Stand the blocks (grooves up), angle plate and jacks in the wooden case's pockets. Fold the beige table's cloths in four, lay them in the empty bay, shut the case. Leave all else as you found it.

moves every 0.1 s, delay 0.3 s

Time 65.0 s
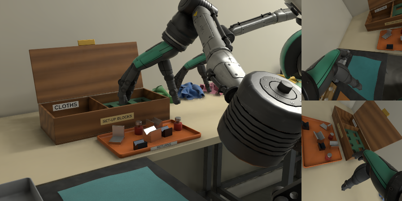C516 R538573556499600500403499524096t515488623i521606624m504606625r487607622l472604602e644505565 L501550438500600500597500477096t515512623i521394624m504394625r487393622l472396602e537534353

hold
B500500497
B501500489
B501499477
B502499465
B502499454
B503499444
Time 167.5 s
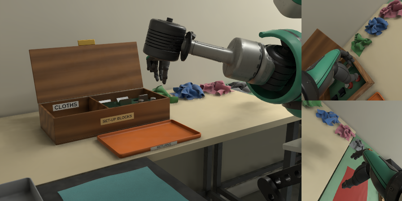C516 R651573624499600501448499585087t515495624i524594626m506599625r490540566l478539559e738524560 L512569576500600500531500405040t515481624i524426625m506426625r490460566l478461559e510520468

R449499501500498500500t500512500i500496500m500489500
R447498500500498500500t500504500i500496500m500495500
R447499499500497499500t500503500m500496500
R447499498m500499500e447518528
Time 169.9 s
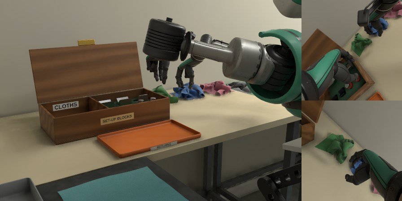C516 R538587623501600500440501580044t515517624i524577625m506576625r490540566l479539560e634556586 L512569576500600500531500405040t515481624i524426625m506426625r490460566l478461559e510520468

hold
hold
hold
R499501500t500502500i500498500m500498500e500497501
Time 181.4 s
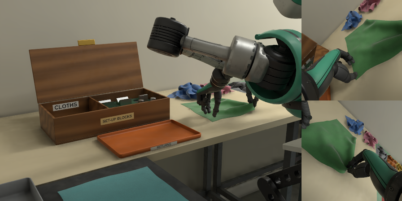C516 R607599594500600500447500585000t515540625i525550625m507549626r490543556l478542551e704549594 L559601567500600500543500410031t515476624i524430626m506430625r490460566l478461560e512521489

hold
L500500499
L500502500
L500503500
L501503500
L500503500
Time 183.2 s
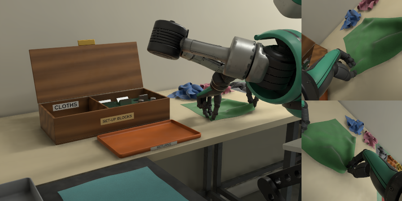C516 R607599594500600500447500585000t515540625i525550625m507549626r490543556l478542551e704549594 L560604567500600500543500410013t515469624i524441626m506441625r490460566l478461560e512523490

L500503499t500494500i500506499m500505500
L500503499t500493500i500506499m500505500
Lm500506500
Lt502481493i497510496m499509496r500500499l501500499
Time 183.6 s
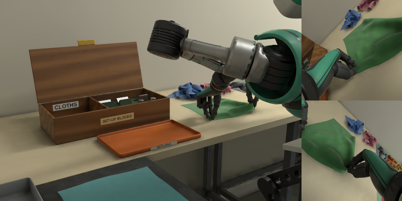C516 R607599594499600500447499585000t515540625i525550625m507549626r490543556l478542551e704549594 L560604567500600500543500410003t515465625i524448626m507447625r490460566l478461560e512523490

L500503499t505465483i494517492m498516490r500500497l501500497
L500503499t507453473i491521489m496522485
Lt507454473m497521486r500500497l501500497
Lr500500497l501499497
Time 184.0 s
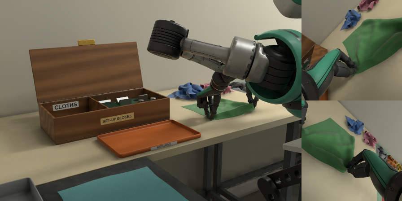C516 R607599594500600500447499585000t515540625i525550625m507549626r490543556l478542551e704549594 L560604567500600500543501410000t514463626i525452625m507450626r490460566l479461560e512522490

hold
Lr500500497l500500498
Lr500500497l500500498
Ll500500498
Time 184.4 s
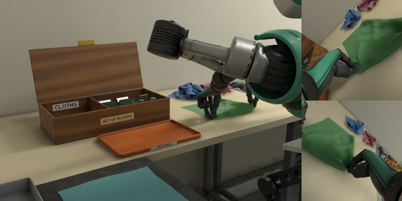C516 R607599594500600500447499585000t515540625i525550625m507549626r490543556l478542551e704549594 L560604567500600500543500410000t514461625i524453625m506451626r490460562l479461556e512523490

Lr500499498l500499498
R499498501 L499499500500499500500
R498495503 L498496501500498500500r500499498l500499499
R496490507 L497488502500497500500r499499499l500499499
R495485510 L497480503500495499500
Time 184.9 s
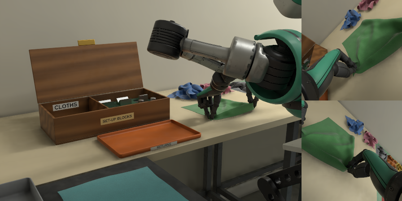C516 R607599594500600500447499585000t515540625i525550625m507549626r490543556l478542551e704549594 L560604567500600500543500410000t514461625i524453625m506451626r490460558l479460552e512523490

R493478514e494489503 L495472504500494499500r499499499l500499499
R491472516e492486504 L494468506500494500500r500498499
R490469515 L492465509500496500500
R491469514 L492466511499498500500
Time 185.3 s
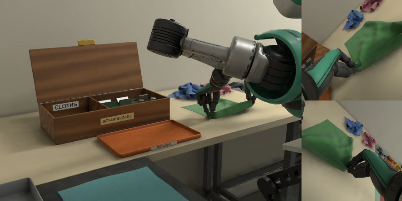C516 R606595596500600500447500585000t515540625i525550625m507549626r490543556l478542551e703548594 L559600568500600500547500412000t514461625i524453624m506451626r490459557l478459551e512521489

R492469514 L491466514e504486497
R492468515 L492466515e505485499
R491469515 L491467515e505487499
R490469516 L490468516
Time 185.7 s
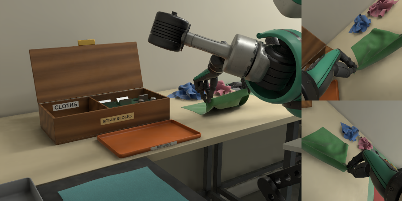C516 R602584602499600500447500585000t515540625i525550625m507549626r490543556l478542551e700543596 L556587571501600500552500415000t514461625i524453624m506451626r490457556l478458550e513516487

R489472517 L489470517
R489471519 L489470518501500500500
R489473519 L488471519
R488472519 L488471520
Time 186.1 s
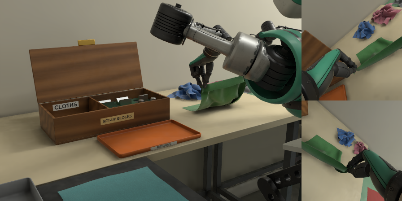C516 R599571608500600500447500585000t515540625i525550625m507549626r490543556l478542551e696539597 L552574577500600499552499415000t514461625i524453624m506451626r490457556l478458550e515511487

R488473520e483486503 L487471520e507490509
R488472520 L487472520
R488472520 L487471520
R488473519 L488472520
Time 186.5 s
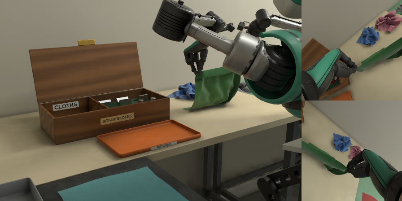C516 R594560616500600500447500585000t515540625i525550625m507549626r490543556l478542551e690535599 L547562585500600500552500415000t514461625i524453624m506451626r490457556l478458550e517509489

R488472520 L488471520
R488473519 L488472519
R490476516 L489475516
R492481512 L492480513
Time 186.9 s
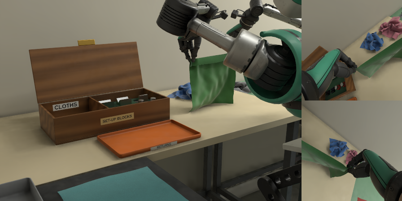C516 R589549624500600500447500585000t515540625i525550625m507549626r490543556l478542551e683530600 L542550593500600499552499415000t514461625i524453624m506451626r490457556l478458550e520505493

R495487508501501500500 L495487509e506495505
R497492505 L497492505
R499496503 L499496502
hold
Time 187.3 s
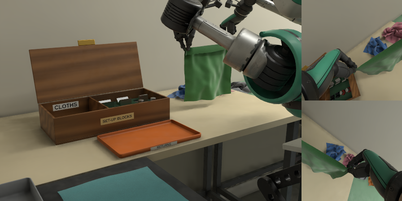C516 R585540630500600500447500585000t515540625i525550625m507549626r490543556l478542551e676526599 L538541600500600499552499415000t514461625i524453624m506451626r490457556l478458550e523504498

hold
hold
hold
hold
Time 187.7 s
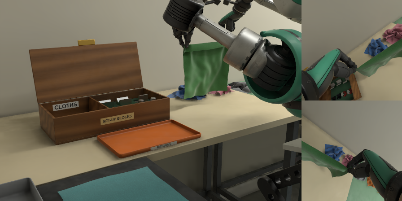C516 R584538632500600500448500585000t515540625i525550625m507549626r490543556l478542551e674525599 L537539602500600500552500415000t514461625i524453624m506451626r490457556l478458550e524503499

hold
hold
hold
hold
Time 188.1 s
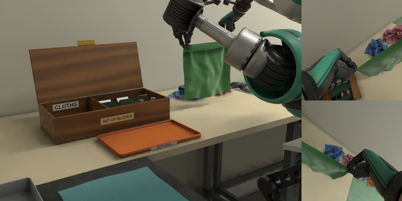C516 R584538632500600500448500585000t515540625i525550625m507549626r490543556l478542551e674525599 L537539602500600500552500415000t514461625i524454624m506451626r490457556l478458550e524503499

hold
hold
hold
hold
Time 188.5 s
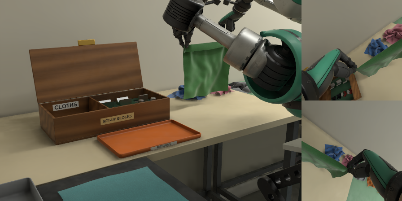C516 R584538632500600500448500585000t515540625i525550625m507549626r490543556l478542551e674525599 L537539602500600500552500415000t514461625i524453624m506451626r490457556l478458550e524503499

hold
hold
hold
hold
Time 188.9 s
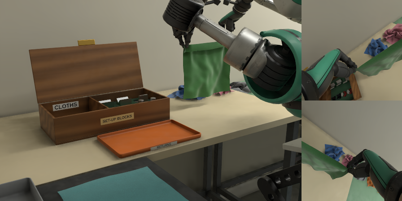C516 R584538632500600500448500585000t515540625i525550625m507549626r490543556l478542551e674525599 L537539602500600500552500415000t514461625i524453624m506451626r490457556l478458550e524503499

hold
hold
hold
hold
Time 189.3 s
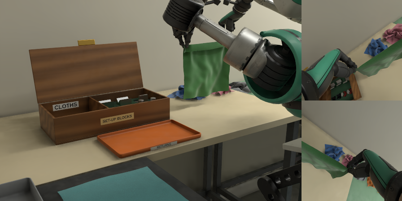C516 R584538632500600500448500585000t515540625i525550625m507549626r490543556l478542551e674525599 L537539602500600500552500415000t514461625i524453624m506451626r490457556l478458550e524503499

hold
hold
hold
hold
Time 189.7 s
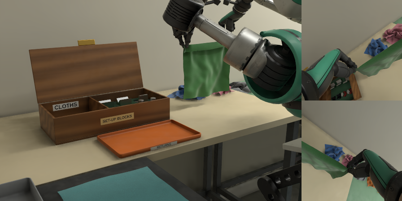C516 R584538632500600500448500585000t515540625i525550625m507549626r490543556l478542551e674525599 L537539602500600500552500415000t514461625i524453624m506451626r490457556l478458550e524503499

R499501501 L499500501
R498502503 L497502503
R496505507 L495505507
R494508511 L493508511
R492511514 L492511514
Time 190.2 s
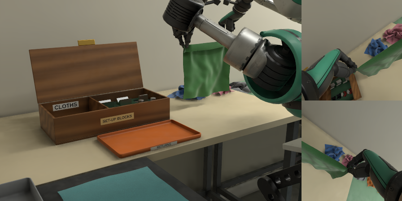C516 R584538632500600500448500585000t515540625i525550625m507549626r490543556l478542551e674525599 L537539602500600500552500415000t514461625i524453625m506451626r490457556l478458550e524503499

R491514515 L491514514
R495517507e498504501 L495516507
R501518498 L501518498
R508518489 L507519489
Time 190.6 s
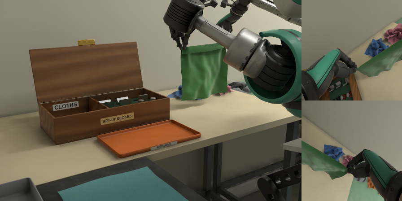C516 R581541636500600500448500585000t515540625i525550625m507549626r490543556l478542551e672526599 L535542606500600500552499415000t514461625i524453625m506451626r490457556l478458550e525505503

R510519484 L510518485e493500488
R511519483 L511519483
R511519483 L510519483
R511519483 L510519483
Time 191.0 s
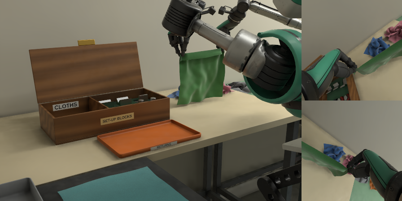C516 R581548637500600500448500585000t515540625i525550625m507549626r490543556l478542551e673529600 L534549606500600500552500415000t514461625i524453625m506451626r490457556l478458550e523507503

R510519483 L510519483
R510519483 L511519483
R511519483 L511519483
R511519482 L511518483
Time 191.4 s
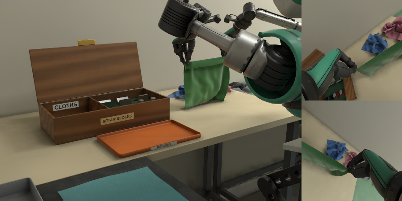C516 R585556630499600501448499585000t515540625i525550625m507549626r490543556l478542551e680533600 L538557600500600500552500415000t514461625i524453625m506451626r490457556l478458550e520508498

R511518482 L511518482
R511518482e514504498 L510518482e496501492
R511517482 L511518482
R511516482 L511517482
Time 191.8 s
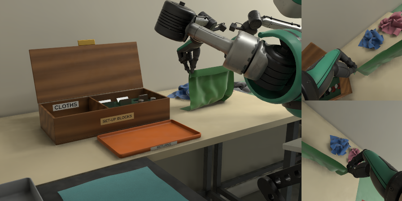C516 R590564623499600501448499585000t515540625i525550625m507549626r490543556l478542551e686536600 L543564593500600500552500415000t514461625i524453625m506451626r490457556l478458550e518510494

R512516481 L512517481
R512516481 L512516481
R512515481 L512515480
R512515480 L512515480
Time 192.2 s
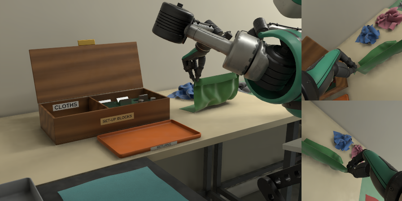C516 R594571616499600501448499585000t515540625i525550625m507549626r490543556l478542551e692539599 L547572586500600500552500415000t514461625i524453625m506451626r490457556l478458550e516511491

R512515480 L512515480e498502495
R512515480 L512516481e500499497
R512515481 L512515481e499501497
R511513484 L510513483499500500500
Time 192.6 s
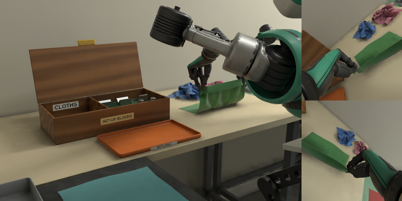C516 R599577608499600501448499585000t515540625i525550625m507549626r490543556l478542551e696541597 L552578578500600500552500415000t514461625i524453625m506451626r490457556l478458550e514513488

R508510487 L508510487
R505507491499499499500 L505507491
R503504494 L503505495
R502502497 L502502497
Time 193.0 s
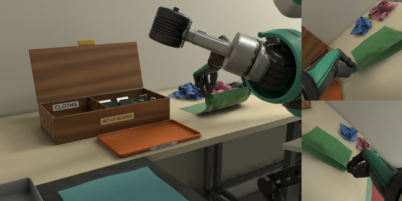C516 R603583601499600501448499585000t515540625i525550625m507549626r490543556l478542551e701543596 L556584570500600500552500415000t514461625i524453625m506451626r490457556l478458550e514514486

hold
hold
hold
R499499502 L499499502
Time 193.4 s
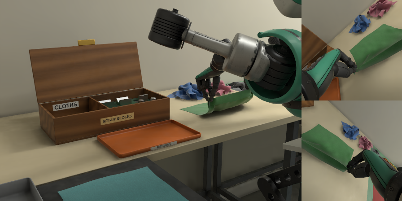C516 R605585598500600500447500585000t515540625i525550625m507549626r490543556l478542551e702544595 L558586568500600500552500415000t514461625i524453625m506451626r490457556l478458550e513515486

R497499503 L498499503
R495499506 L496499506
R494499510500499501500 L493499509
R492499514 L491499513
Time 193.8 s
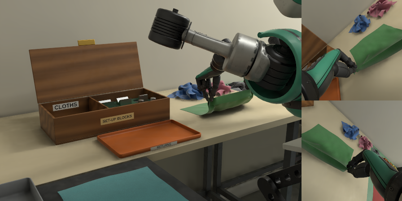C516 R605585598500600500447500585000t515540625i525550625m507549626r490543556l478542551e702544595 L558586568500600500552500415000t514461625i524453625m506451626r490457556l478458550e513515486

R490499517500498500500 L489499515
R488501518e492498504 L489501516
R488502518500498500500 L489503516e503500508
R489504517 L489505516501499500500
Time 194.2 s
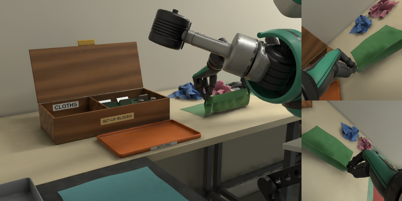C516 R602585603500600500447500585000t515540625i525550625m507549626r490543556l478542551e701544596 L555586572500600499552499415000t514461625i524453625m506451626r490457556l478458550e513515487

R489505517 L489505516
R490509517 L490508515500499500500
R489509517 L490509515
R490510516 L490511515500499500500
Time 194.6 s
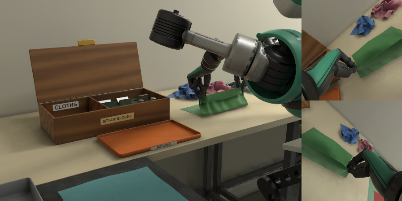C516 R597586610500600499445501583000t515540625i525550625m507549626r490543556l478542551e697543597 L550587579501600500553500415000t514461625i524453625m506451626r490457556l478458550e514515490

R491511515 L490511514
R491513514 L491512513
R491514514 L492513512501499500500
R492515513 L493515511e503505510
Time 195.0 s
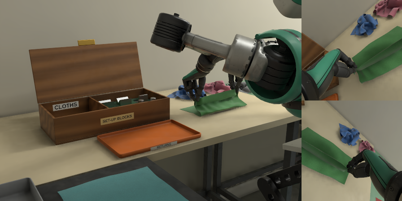C516 R593590616500600499445501583000t515540625i525550625m507549626r490543556l478542551e693545598 L547591585501600499554499416000t514461625i524453625m506451626r490457556l478458550e515518494

R493515512 L493515510
R494513509 L494514509500499501500
R495510507 L495511507
R497507505 L496507505
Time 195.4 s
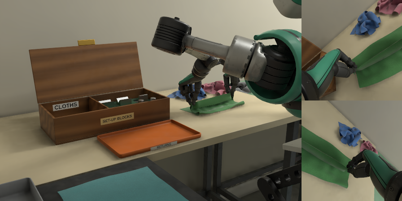C516 R590596622500600499445501583000t515540625i525550625m507549626r490543556l478542551e690548598 L543597590501600500555499416000t514461625i524453625m506451626r490457556l478458550e516520498

R498505503 L498504502
hold
L500501500
R500500500
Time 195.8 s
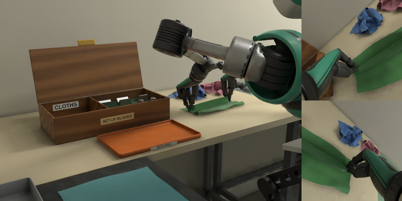C516 R588600625500600499445501583000t515540625i525550625m507549626r490543556l478542551e687550599 L541601593500600500555500417000t514461625i524453625m506451626r490457556l478458550e516522501

Re500496500
hold
hold
hold
hold
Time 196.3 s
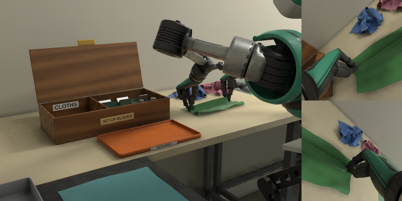C516 R587600625500600500445500583000t515540625i525550625m507549626r490543556l478542551e687550599 L541601593500600500555500417000t514461625i524453625m506451626r490457556l478458550e516523501

Rt506543475i493481490 Lt507456475i492519490
Rt504530484i496490494m498489491r500499502l500499501 Lt505469484i496508495m499510492r500501502l500501501
Rt501502496i499510500m500510498r500499504l501499503 Lt502497496i500491500m500490498r500501504l501501503
Rt500481500i500520500m499519499r500498508l501498507 Lt502518500i501477501m501476500r500503507l501502507
Rt500476501i500519500m499524500r500499505l500499505 Lt502523501i500478501m503477501r500502508l500502505
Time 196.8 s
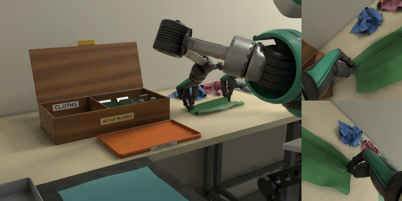C516 R587600625500600500445500583000t515540625i525550625m507549626r490543556l478542551e687549599 L541601593500600500555500417000t514461625i524453625m506451626r490457556l478458550e516523501

Rt499477501i499517499m499519500l500499503 Lt501522501i499479500m502482501l500501503
Rt500491500i499508500m500509500r500500502l500500502 Lt500509500i499491500m501494500r500500502l500500502
Rt500499500i499503500m500501500 Lt500501500r500500501
Rr500500502l500500502 Li500501500m500501500r500500501
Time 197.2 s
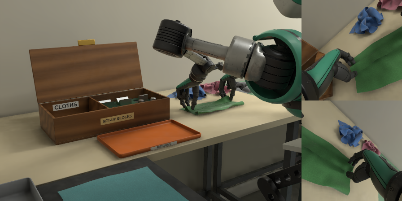C516 R587600625500600500445500583032t515523625i525570625m506571625r490541563l478540557e687549599 L541602593500600500555500417032t515477625i525431626m506429625r490460564l478461557e516523501

Ri500499500r500500502 Li500501500l500500502
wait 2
R500500500l501500501 Ll501500500
R500501500 L500501500
R500502500t500503500i500498500m500498500 L500502500t500497500i500504500m500502500
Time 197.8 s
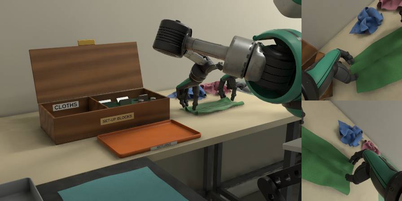C516 R587600625500600500445500583040t515519625i524574625m506574625r490540566l478539559e687549599 L541601593500600500555500417040t515481625i524426626m506426625r490460566l478461560e516523501

R500502500t500505500i500496500m500496500 Lt500494500i500506500m500505500
Rt500505500i500496500m500496500 Li500506500
Rt500505500i500496500m500496500 Lt499495500i500506500m500505500
Rt500504500i500496500m500496500 Lt499495500i500506500m500505500
Rt500504500i500496500m500496500 Lt500495500i500506500m500505500
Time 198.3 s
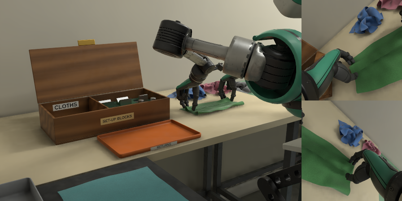C516 R587601625500600500445500583034t515522625i524572625m506572625r490541566l479539560e687549599 L541602593500600500555500417032t516477625i524430626m506429625r490460566l479461559e516523501

Rt500505500i500496500m500496500 Lt500495500i500506500m500505500
Rt499505500i500496500m500496500 Lt500495500i500506500m500505500
Rt499505500i500496500m500496500 Lt500495500i500506500m500505500
Rt500505500i500496500m500496500 Lt500495500i500506500m500505500
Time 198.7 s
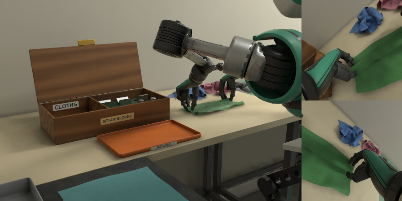C516 R587601625500600500445500583025t516527625i524567625m506567625r490541566l479539560e687549599 L541602593500600500555500417020t515471625i524437626m506435625r490460566l479461559e516523501

Rt500505500i500496500m500496500 Lt500495500i500507500m500505500
Rt500505500i500496500m500496500 Lt500495500i500507500m500505500
Rt500505500i500495500m500495500 Lt500494500i500507499m500505500
Rt500505500i500495500m500495500 Lt500494500i499506498m500505500
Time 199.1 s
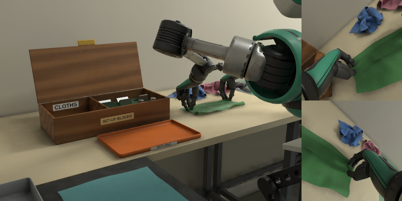C516 R587601625500600500445500583014t515533625i524562625m506562625r490541566l479539560e687549599 L541602593500600500555500417007t515465625i524444626m506441625r490460566l479461559e516523501

Rt500505500i500495500m500495500 Lt500493500m500505500
Rt500505500i500495500m500495500 Lt500492499m500505500
Rt500507500i500495500m500495500 Lt501492499m500505500
Ri500494500m500494500 Lt502487496i498505498m499506497
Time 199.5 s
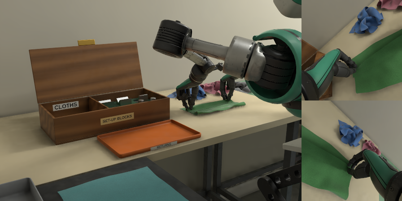C516 R587601625500600500445500583002t515539625i524557625m506556625r490541566l479539560e687549599 L541602593500600500555500417000t515461626i524450626m506447625r490460566l479461559e516523501

Rt500507499i500494499m500493499 L500501500t504469487i495513494m498514492r500500497l500500498
Rm500494498 Lt506455476i493520490m497520487
Rt502523492i497491497m499490494r500500499l500500499 Lt508453473i494523488m497522486r500500497l501500497
Rt504539482i495486493m498483489r500500497l500500497 Li496522488r500500497
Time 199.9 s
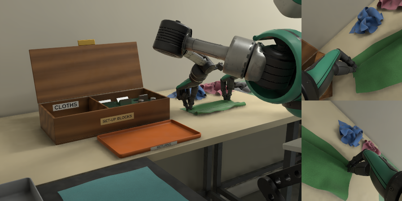C516 R587601625500600500445500583000t515541626i524552626m506554627r490541566l479539560e687549599 L541602593500600500555500417000t514459626i524451625m506449626r490460566l479461559e516523501

Rt506549472i494481490m497477485 Lt507460475r500500497l501500498
Rt507547472r500500497l501500497 Li493519489r500500497l500500498
Rr500500497l501500498 Lt506460475r500500497l500500498
Rl501500498 Li492518490l500500498
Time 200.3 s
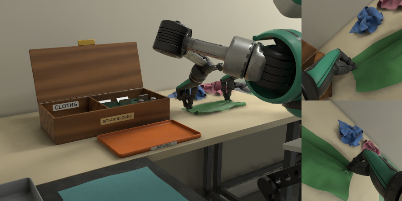C516 R587601625500600500445500583000t514544625i523547625m506553627r490540564l479539558e687549599 L541602593500600500555500417000t515451624i524454624m506452625r490460562l479461556e516523501

Rr500500497l500500498 Li492519490r500499497l500499498
Rt507544473l500500498 Ll500499498
Ri494480489r500500497l500500498
Rt507538475l500501498 Lr499499499l500499499
Rt507538476r499501498 Ll500499499
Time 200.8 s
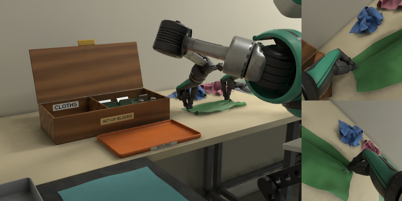C516 R587601625500600500445500583000t515547624i523549625m506553627r490540561l479540555e687549599 L541602593500600500555500417000t515450624i524453625m506452625r491460559l479460553e516523501

Ri494481490l500501499 Lr500499499
Rl500501499 Lr500498499
Rr500501499
Rl500501499
Rr500501499
Rr500501499
Rr500502499
